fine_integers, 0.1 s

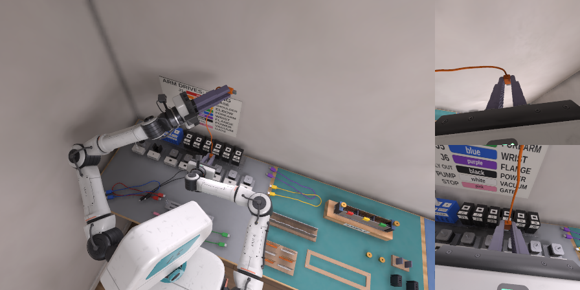R 593 78 173, 82 1 -57, 1 -100 0, 17. L 583 23 683, 72 -67 19, -14 14 98, 17. Base. Camera 55 -134 1274, 48 16 -86, 36 -93 3
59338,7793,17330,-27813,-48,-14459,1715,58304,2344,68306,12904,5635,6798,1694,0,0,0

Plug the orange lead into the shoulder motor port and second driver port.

59030,7472,17011,-27799,-58,-14467,0,59110,3902,67231,13779,6521,6775,0,-5,-3,0
